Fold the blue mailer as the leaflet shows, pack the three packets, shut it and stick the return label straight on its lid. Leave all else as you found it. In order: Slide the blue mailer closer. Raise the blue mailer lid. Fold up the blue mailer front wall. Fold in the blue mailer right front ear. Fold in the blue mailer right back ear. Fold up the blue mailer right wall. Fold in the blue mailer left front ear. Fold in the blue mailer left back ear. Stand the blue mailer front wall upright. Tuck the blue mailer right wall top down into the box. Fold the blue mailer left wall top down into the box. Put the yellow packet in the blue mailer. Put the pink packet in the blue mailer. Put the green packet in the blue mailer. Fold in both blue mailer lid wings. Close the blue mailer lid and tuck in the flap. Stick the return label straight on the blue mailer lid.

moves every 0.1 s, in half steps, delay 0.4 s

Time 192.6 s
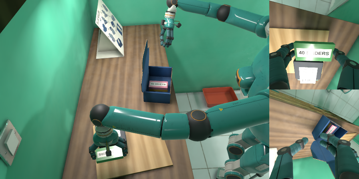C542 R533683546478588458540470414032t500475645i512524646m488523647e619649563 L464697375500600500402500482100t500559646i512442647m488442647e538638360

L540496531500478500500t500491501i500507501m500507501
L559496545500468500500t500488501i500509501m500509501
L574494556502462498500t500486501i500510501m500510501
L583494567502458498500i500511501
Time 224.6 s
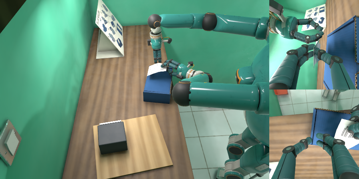C542 R522693521507600500499500400011t500486646i512514647m488514647e591646535 L531689500425509566516599505000t500506644i512495645m488495646e537650405

R468512443 L508540499488500451500e493482483
R476526448500500500500 L510530499486502447500t500484491i500516491m500515492e492476479
R487538461 L510528499486502447500t500481490i500518490m500517491e492474477
R494544471 L508526499488500451500t500479488i500520489m500519490e495478484
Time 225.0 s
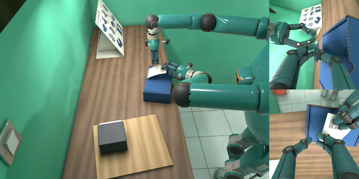C542 R517691514507600500498500400011t500486646i512514647m488514647e586644527 L531695500427518566525597501000t500506644i512495645m488495646e537651404

R501542486 L504514500492500469500t500478487i500521488m500520489e497484490
R506538494 Lt500481489i500519489m500519490
R504530500 Lt500478487i500520488m500522488
R500520500
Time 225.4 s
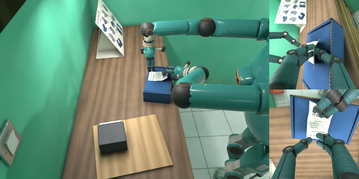C542 R512696503507600500498500400011t500486646i512514647m488514647e582644515 L533704499441550563559580492000t500506644i512495645m488495646e535647400

R500518502
hold
hold
R500520502 L500502500t500483491i500515492m500517491
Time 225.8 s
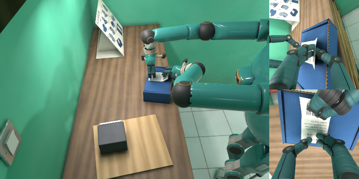C542 R513703501507600500499500400010t500486646i512514647m488513647e582649515 L533705499448560561569571490000t500506644i512496645m488494647e535645399

R500524504 L498498500t500494497i500505497m500506497
L496494500t500501500i500499500m500499500
L494492500t500502500i500498500m500498500
L492490501t500503500i500497500m500497500
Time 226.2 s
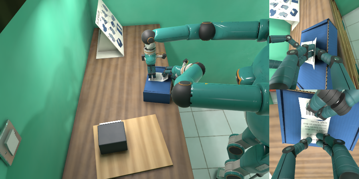C542 R513703501506600500499500400010t500486645i512514647m488513646e582649516 L534705499448560561569571490000t500506644i512496645m488494647e535645399

L494490502500500500500t500503499i500496500m500495500
Rm500501502 L498492500t500508500i500492501m500491500
L502496500t500507499i500492501m500493500
L506496500t500506499
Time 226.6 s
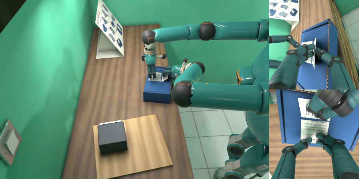C542 R513703501506600500499500400010t500486645i512514647m488513646e582649516 L533704499448560561570571489000t500509645i512494645m488493647e535644399

L510498499t500504499
L512498499
Rm500502503 L514498499
L516498499t500502500
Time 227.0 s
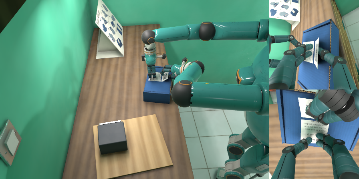C542 R513703501506600500499500400010t500486645i512514647m488513646e582649516 L532703499448560560570571489013t500517646i512488646m488486646e535643398

L518498499i500499500
L518498497t500501500
Rm500503503 L520498500
Rt500501501 L520498500
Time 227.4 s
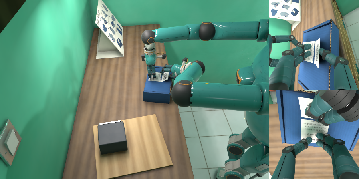C542 R513703501506600500499500400010t500486645i512514647m488513646e582649516 L533703499447560560569571490018t500519645i512485646m488484647e535643399

L522498500t500501500
Rm500504504 L526496498
Rm500504503 L532496497t500500499e502492506
L538494497t500500499
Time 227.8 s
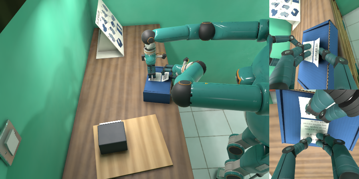C542 R512703501506600499499500400010t500486645i512514647m488512646e582649516 L534703499447560560569571490018t500519646i512484646m488484647e535644399

Rm500506503 L540494499
R502526502t500499500 L538494497
Rt500498500 L518498495t500499500
Rm500507503
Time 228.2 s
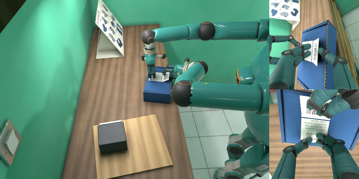C542 R512703501506600500499500400009t500487646i512514647m488511646e582649516 L536703498447560560569571490017t500518646i512484646m488484647e535643399

Rm500508504
Rm500509504 L498502502
hold
Rm500510504
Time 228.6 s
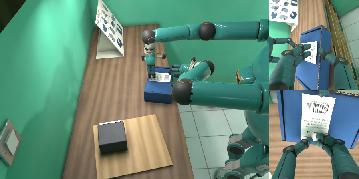C542 R512703501505600500499500400008t500487645i512514647m488511646e582649516 L543701497448560561570571489017t500518645i512484646m488484647e536643401

Rt500498501
Rm500511504 L496502502
hold
Rt500498502m500512505 L496502502
hold
Rm500513505
Rt500497502
R506522506492498497500t500496502 L495498486498502496500t500507500i500493500m500493500
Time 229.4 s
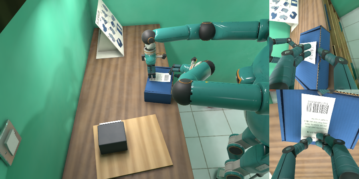C542 R512703501505600500499500400008t500487645i512514647m488511646e582649516 L544702497448560561570571489016t500517645i512484646m488484647e536644401

R513518513480490500500m500514505 L493488459497502490500
R521516518470484504500t500495502m500513504 L487476437495504484500e490458425
R523512520467484505500t500493502 L482472428493504481500e493446409
R518510501474488502500m500506501 L474468424493504481500e502446400
R504510470t500491503m500494498 L466464419495504484500e513444393
R496510446496498498500t500492503m500490497 L458462416493504483500
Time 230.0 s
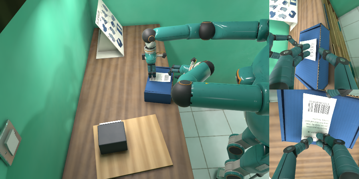C542 R513703502504600493502493400008t500489645i512514647m488514648e584650520 L543701493451563560572568488025t500522645i512480646m488480647e535642396

R491514435m500490497 L454464420493504483500
R510516447t500495502m500494498 L452464428493504481500
R547518464t500496502 L451464436493504481500
R563518493e537534561 L452466444495504484500
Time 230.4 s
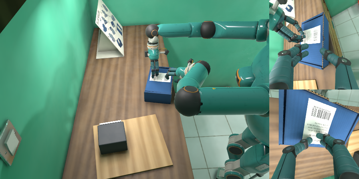C542 R515703501502597477511476403016t500486645i512514647m488523650e588654528 L538693477461571559580558483030t500524645i512477646m488477647e535630375

R548516530t500497502 L454468448495504484500
R526514554 L463476461495504486500e520480470
R515512563 L481488482e509488493
R512512555t500491503
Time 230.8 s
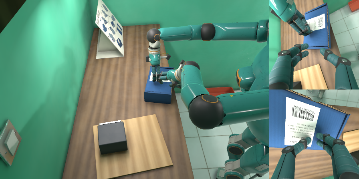C542 R518703490501597477511477403012t500484646i512514647m488514647e588657528 L528685460473578556586546478030t500524645i512477646m488477647e542620355

R510512531
Rt500489504
Rt500488504
Rt500487504
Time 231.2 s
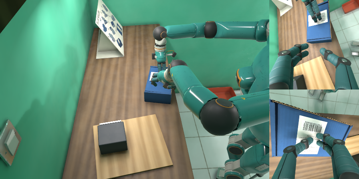C542 R525703499502597476511476404007t500489645i512514647m488513647e594659537 L521680452482581555589537475030t500524645i512477646m488477647e547616348

hold
Rt500486504
L500502502
Rt500486504
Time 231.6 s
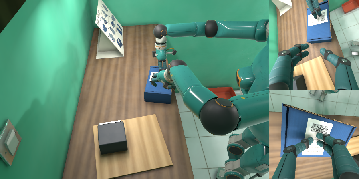C542 R526703502502597476511476404007t500489644i512514647m488513647e595659539 L521680452482582555589537475030t500524645i512477646m488477647e546616348

Rt500486504 L500502502
Rt500485504
hold
R506512504t500485504
R536514499t500485504
R569516489
R555518468
R518518447t500491503
R495520433498498496500t500494503
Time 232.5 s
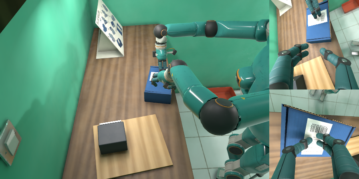C542 R526703502502597476512476404010t500486645i512514647m488513647e596659539 L521680452482582555589537475030t500524645i512477646m488477647e546616348

R487522431t500500502
R492522451t500503502
R498518480t500498501i500505500m500505500 L498500500
R502488506t500492500i500509500m500510500
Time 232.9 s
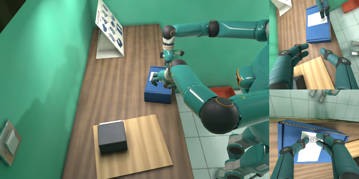C542 R535702497501597477511477403020t500476647i512514647m488513647e599662543 L522680452482582555589537475030t500524645i512477646m488477647e546616348

R502452526494502498500m500509500
R501424560494516502500t500496499
R503426589490534503500t500503498
R505440613488548503500t500505498
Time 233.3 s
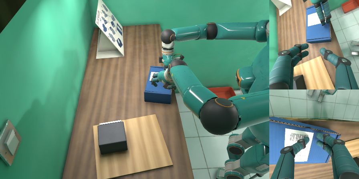C542 R533702488502598478511478403019t500478647i512514647m488514647e595662538 L522681452482582554589537475030t500524645i512477646m488477647e546616348

R506450627488556503500e561478565
R506460627486558503500e563482561
R504468623486558503500e562488551
R505480613488558503500
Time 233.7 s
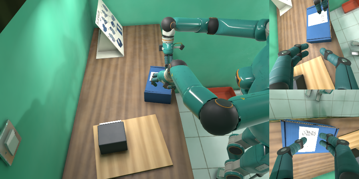C542 R534689499498596473499473404033t500472647i512522647m488523647e600657545 L521680452482582555589537475030t500524645i512477646m488477647e546616348

R504480601490556505500
R503492562492536503500
R500498522
R498502500500502500500
